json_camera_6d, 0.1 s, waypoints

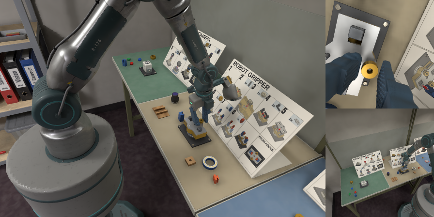R 180 47 939, 12 73 67, 90 -37 24, 27. Base. Camera 706, 0 -77 -63
{"arm": {"position": [0.180, 0.047, 0.939], "rotation": [-0.422, -0.574, 0.702, 0.898, -0.370, 0.237], "gripper": 0.027}, "base": [0.000, 0.000, 0.000]}

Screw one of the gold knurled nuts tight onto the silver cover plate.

{"arm": {"position": [0.174, 0.043, 0.944], "rotation": [-0.876, -0.307, 0.371, 0.477, -0.657, 0.584], "gripper": 0.027}, "base": [0.000, 0.000, 0.000]}
